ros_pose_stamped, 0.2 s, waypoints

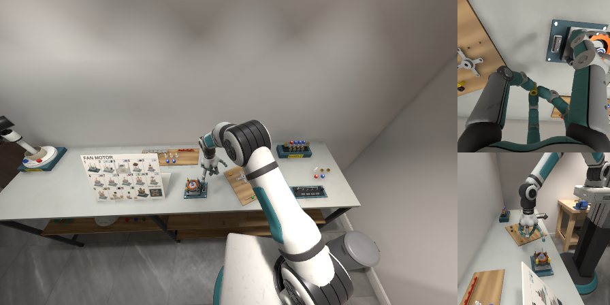R 556 365 986, 0 0 -100, 65 76 0, 7, tips 0 -11 132, 89 -29 145, 7 9 132, -7 9 132, -90 -29 145. Base. Camera 20 199 1808, 64 8 -76, 12 -99 0
pose: {position: {x: 0.5559, y: 0.3650, z: 0.9857}, orientation: {x: 0.345, y: 0.939, z: -0.002, w: 0.002}}
gripper: {position: 0.0068}
thumb: {thumb_x: 0.0000, thumb_y: -0.0113, thumb_z: 0.1319}
index: {index_x: 0.0892, index_y: -0.0291, index_z: 0.1449}
middle: {middle_x: 0.0070, middle_y: 0.0089, middle_z: 0.1325}
ring: {ring_x: -0.0070, ring_y: 0.0092, ring_z: 0.1323}
little: {little_x: -0.0896, little_y: -0.0290, little_z: 0.1452}
base: {forward: 0.0000, left: 0.0000, turn_left: 0.000}

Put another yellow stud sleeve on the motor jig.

pose: {position: {x: 0.5332, y: 0.4128, z: 0.9964}, orientation: {x: 0.345, y: 0.939, z: 0.000, w: 0.000}}
gripper: {position: 0.0000}
thumb: {thumb_x: 0.0000, thumb_y: -0.0064, thumb_z: 0.1281}
index: {index_x: 0.0889, index_y: -0.0289, index_z: 0.1450}
middle: {middle_x: 0.0032, middle_y: 0.0054, middle_z: 0.1286}
ring: {ring_x: -0.0034, ring_y: 0.0056, ring_z: 0.1285}
little: {little_x: -0.0899, little_y: -0.0296, little_z: 0.1451}
base: {forward: 0.0001, left: 0.0002, turn_left: 0.000}
